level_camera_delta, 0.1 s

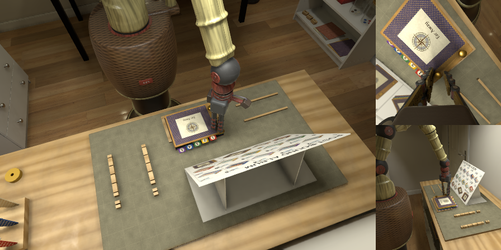R 88 769 474, 1 100 -1, 38 0 93, 28. Base. Camera 831, -3 85 52, 100 4 0

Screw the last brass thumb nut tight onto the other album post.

R500500500500448500500 B500500500
